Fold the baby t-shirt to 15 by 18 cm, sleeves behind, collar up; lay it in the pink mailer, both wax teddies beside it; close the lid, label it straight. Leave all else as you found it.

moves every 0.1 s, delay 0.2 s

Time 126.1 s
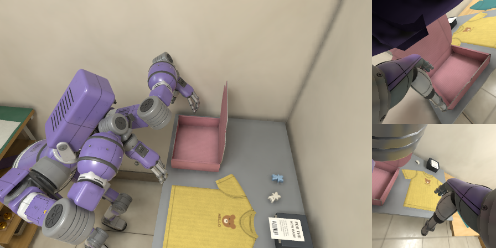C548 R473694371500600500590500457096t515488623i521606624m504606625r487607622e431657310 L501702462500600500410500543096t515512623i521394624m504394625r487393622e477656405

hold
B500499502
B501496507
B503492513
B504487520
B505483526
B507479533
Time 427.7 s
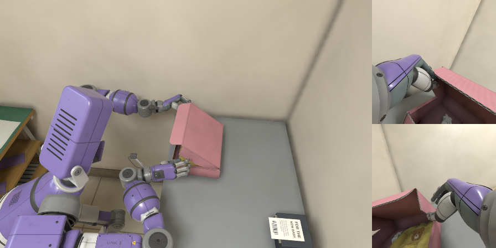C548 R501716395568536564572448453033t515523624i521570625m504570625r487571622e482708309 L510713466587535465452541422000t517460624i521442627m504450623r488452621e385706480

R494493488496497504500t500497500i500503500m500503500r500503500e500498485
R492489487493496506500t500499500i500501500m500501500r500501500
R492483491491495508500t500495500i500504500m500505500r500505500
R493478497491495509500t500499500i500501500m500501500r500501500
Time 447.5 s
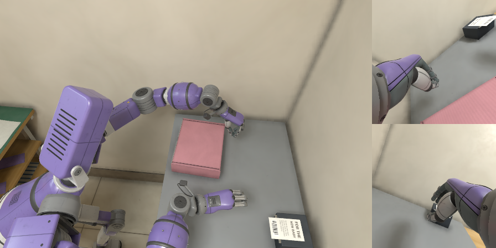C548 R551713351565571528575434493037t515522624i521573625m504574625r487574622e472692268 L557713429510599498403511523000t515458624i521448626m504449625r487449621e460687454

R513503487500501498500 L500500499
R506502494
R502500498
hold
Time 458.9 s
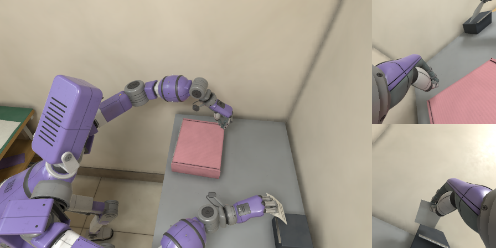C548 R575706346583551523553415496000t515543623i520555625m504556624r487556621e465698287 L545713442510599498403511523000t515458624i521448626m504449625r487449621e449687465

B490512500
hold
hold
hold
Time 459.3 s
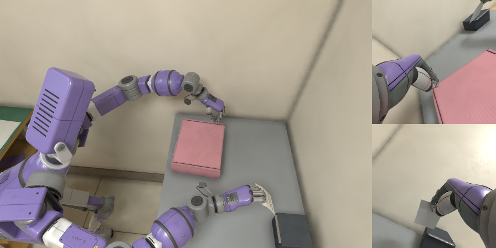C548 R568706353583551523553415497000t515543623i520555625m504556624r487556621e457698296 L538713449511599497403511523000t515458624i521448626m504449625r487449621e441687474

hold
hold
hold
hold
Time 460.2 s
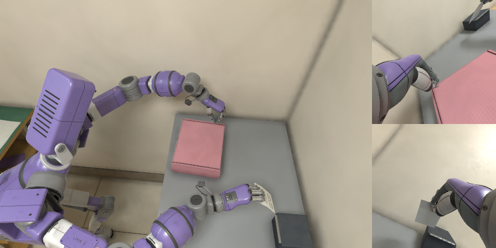C548 R567706355583551523553415496000t515543623i520555625m504556624r487556621e458698296 L539713448510599498403511523000t515458624i521448626m504449625r487449621e441687473

R479499532501502500500e505496512 L502501500500501500500
R479499532e505498513 L502501500500501500500
R478500533500502500500e506500516 L502501500500502500500
R479500532e506500518 L502501500
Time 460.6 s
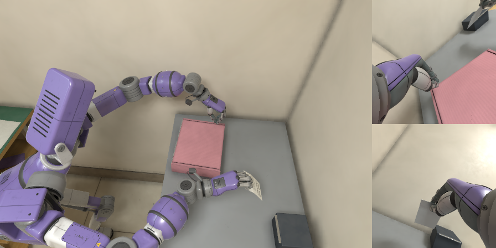C548 R558705368584550521553415494000t515543623i520555625m504556624r487556621e459697300 L540713448510599498404511525000t515458624i521448626m504449625r487449621e442687473

R479500532501501500500e506501519 L502501500500501500500
R478500532501502500500e506501522 L502500500
R477500532501502500500e506501524 L502501500500501500500
R477500532501502500500e505501524 L502501500
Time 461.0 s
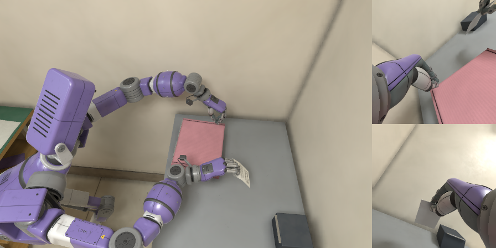C548 R549705382584550520552415492000t515543623i520555625m504556624r487556621e462697307 L540714448510599497404510527000t515458624i521448626m504449625r487449621e443688472

R478501531t500506498i500495498m500499500e504502524 L502502500500502500500
R476501531500502500500e503502525 L503501500
R474501531e503502527 L503501500500501500500
R474502531501502500500e502503528 L503502500500501500500
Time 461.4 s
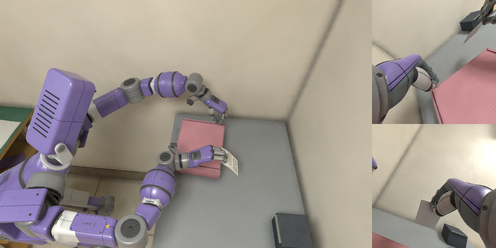C548 R539705396585550518552415489000t515543623i520555625m504556625r487556621e464698317 L541714448510599497405510529000t515458624i521448626m504449625r487449621e444688471

R474503531e501504530 L503502500500502500500
R475503531501502500500e499504531 L503502500
R476504531e498504533 L502502500500501500500
R480504532500502499500e496508534 L502501500500502500500
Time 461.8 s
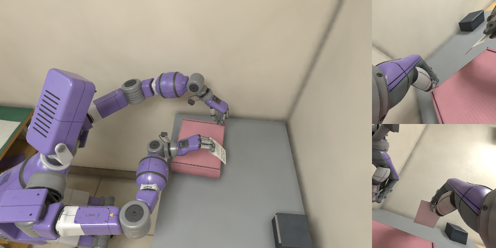C548 R528706409585550516552415487000t515543623i521554624m504557625r487556621e465699329 L543715448510599497405510531000t515458624i521448626m504449625r487449621e445688469

R484506531500502499500e494515533
R489506529e493513531
R492507527
R496506520 L500500500
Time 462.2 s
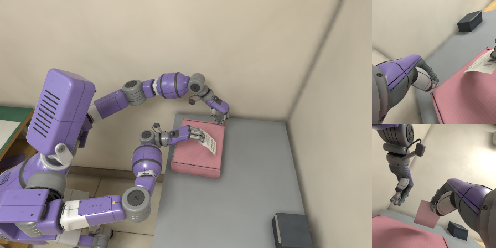C548 R519708422586549514551415485000t515543623i521554624m504557625r487556621e463703343 L543715448510599497406510533000t515458624i521448626m504449625r487449621e446688468

R498505515
R499503508
hold
R500500500
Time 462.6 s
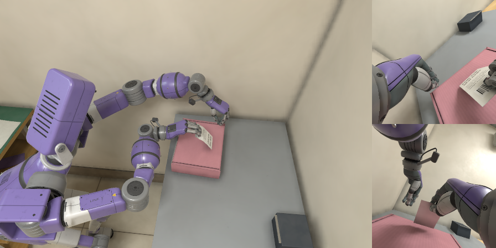C548 R517710431586549514551415485000t515543623i521554624m504557625r487556621e460706353 L543715448510599497406510533000t515458624i521448626m504449625r487449621e446688468

hold
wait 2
R500501500501501500500
R501502500501502500500
R501502501500502500500
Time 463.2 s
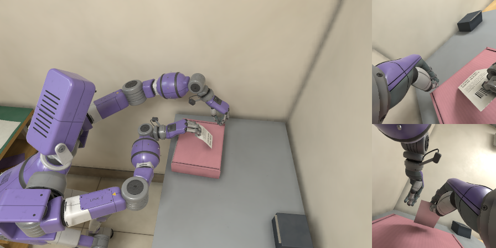C548 R517711432586549514551415485000t515543623i521554624m504557625r487556621e460706353 L543715448510599497406510533000t515458624i521448626m504449625r487449621e446688468

R501503502500503500500
R500503501500503500500
R500503501500503500500
hold
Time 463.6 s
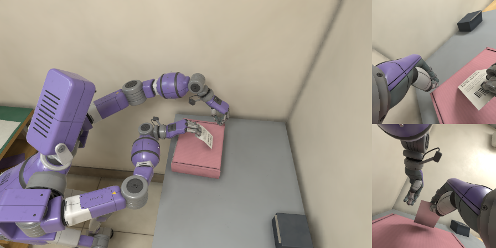C548 R517712432586549511550415483000t515543623i521554624m504557625r487556621e459707355 L543715448510599497406510533000t515458624i521448626m504449625r487449621e446688468

R501501501500501500500
hold
hold
hold
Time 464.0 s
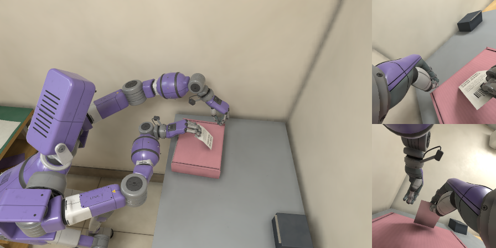C548 R517712432587549509550415481000t515543623i521554624m504557625r487556621e458707357 L543715448510599497406510533000t515458624i521448626m504449625r487449621e446688468

hold
R500501500 L500500499
R500502500 L499500498
R500504500 L498500496500501500500
R498504500 L496500495
R497505500 L495501494
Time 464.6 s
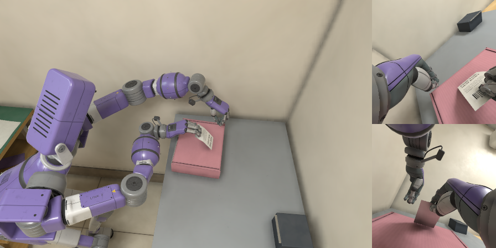C548 R517713433587549509550415481000t515543623i521554624m504557625r487556621e458708357 L543715448510599496406510533000t515458624i521448626m504449625r487449621e446688468

R496506501e498508501 L494501492
R495507501e497512501 L493501490500500501500
R495506501 L493501489500501501500
R495507501 L492502490
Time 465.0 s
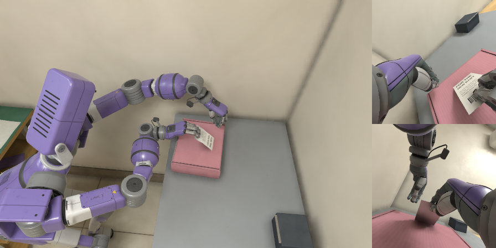C548 R516715433587549509550415481000t515543623i521554624m504557625r487556621e458710358 L541715444510599497406510534000t515458624i521448626m504449625r487449621e444689470

R496507501 L492503490
R496508501 L492503489500500501500
R496508501 L492504488500501501500
R496508501e497510501 L492504488
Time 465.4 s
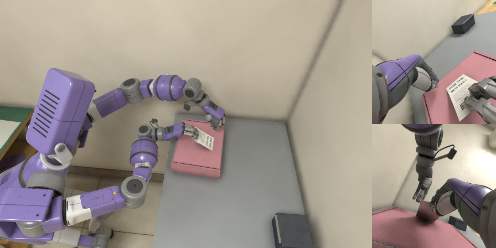C548 R514718433587549509550415481000t515543623i521554624m504557625r487556621e457713358 L538717440509600497407509534000t515458624i521448626m504449625r487449621e443689472

R497507501e497512501 L492505488
R497508500e497511501 L492505488501501501500
R497508500e497508501 L492506488
R497508500m500497499 L492506489
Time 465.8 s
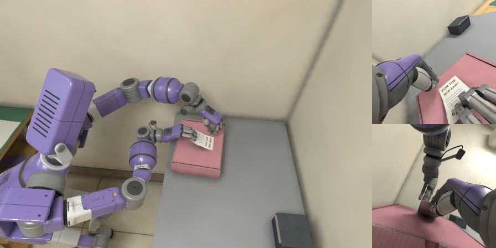C548 R512722434587549509550415481000t515543623i521554624m504557625r487556621e456717358 L534719435508600497407509535000t515458624i521448626m504449625r487449621e442690474

R497507500 L493508490
R498506500 L494507491500501501500
R499505500 L495505493
R499503501 L497503495
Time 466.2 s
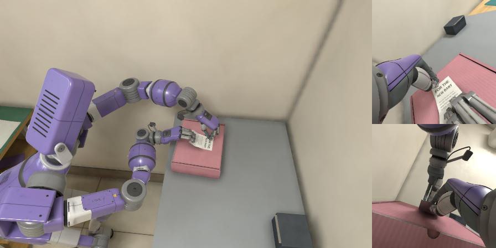C548 R511725434587549509550415481000t515543623i521554624m504556625r487556621e455719358 L531721430507600498407508536000t515458624i521448626m504449625r487449621e441691475

hold
R500501500
L500500500
R500500500
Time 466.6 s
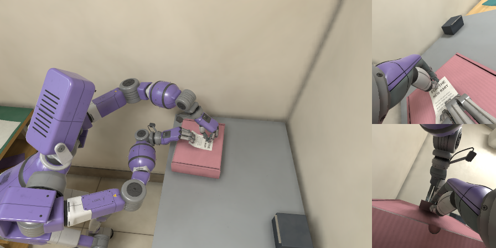C548 R511726434587549509550415481000t515543623i521554624m504556625r487556621e454720359 L530723428507600498407507537000t515458624i521448626m504449625r487449621e441692475

hold
L500502500
L500505500
L500506500
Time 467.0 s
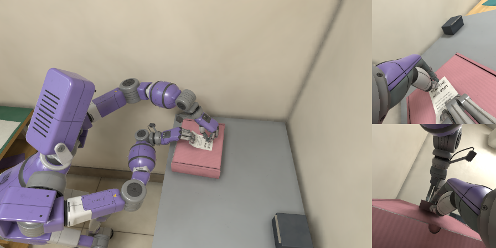C548 R511726434587549509550415481000t515543623i521554624m504556625r487556621e454720358 L530723428507600498407507537000t515458624i521448626m504449625r487449621e441692475

L500506500
L500506500
L500506500
L500506500
